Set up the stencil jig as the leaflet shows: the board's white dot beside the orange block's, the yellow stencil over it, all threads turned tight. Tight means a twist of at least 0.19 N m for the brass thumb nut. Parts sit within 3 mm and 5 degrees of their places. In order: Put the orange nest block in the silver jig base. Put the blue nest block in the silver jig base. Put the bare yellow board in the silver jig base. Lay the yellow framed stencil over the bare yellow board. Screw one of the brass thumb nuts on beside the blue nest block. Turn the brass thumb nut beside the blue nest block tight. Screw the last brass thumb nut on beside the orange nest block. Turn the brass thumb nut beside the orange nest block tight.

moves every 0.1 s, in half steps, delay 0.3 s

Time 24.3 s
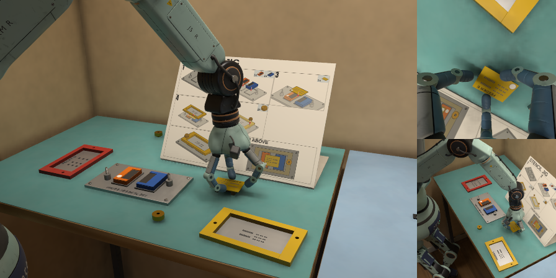C522 R513612447511599495409512540050t500468634i529516634m471516634e453488420

Rt500499502i495498498m505498498
Rt500500502
Rt500500501
Rm505499498
hold
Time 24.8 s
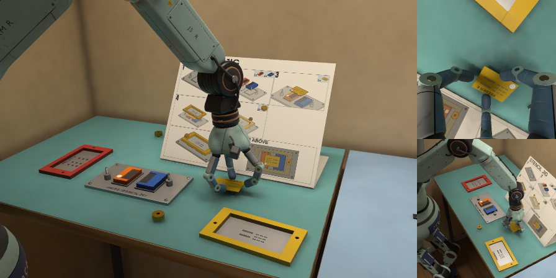C522 R513612447511599495409512540050t500468634i529516634m471515634e453488420

Ri495499498
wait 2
R500496500
R500488500
R489470501
R474452505
R444448510
R412458516
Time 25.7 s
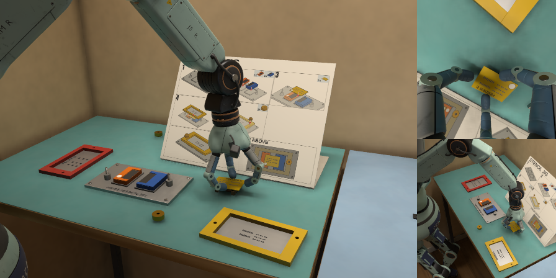C522 R513611447511599495409512540049t500468635i529515633m471515633e452488419

R390476518i495499498
R376490520499500502500
R374502522
R374508522
R386520520
